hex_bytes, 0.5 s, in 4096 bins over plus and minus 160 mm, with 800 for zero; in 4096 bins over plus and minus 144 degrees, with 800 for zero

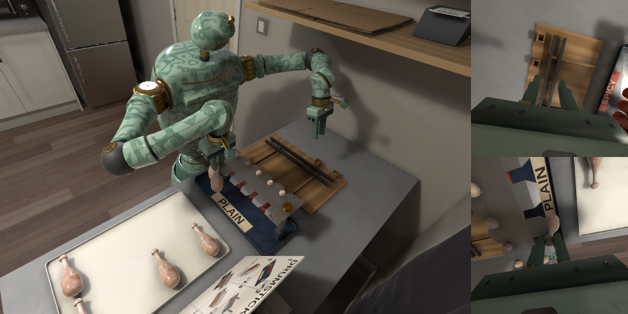R -27 568 568, 0 100 7, -76 5 -64, 21. L 366 558 756, 17 97 -20, -76 0 -65, 36. Base. Camera 754, 4 68 73, 100 -6 0

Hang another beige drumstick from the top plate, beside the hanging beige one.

80B6EA84C8077FA7FFD66800800800800800800ABE800800800
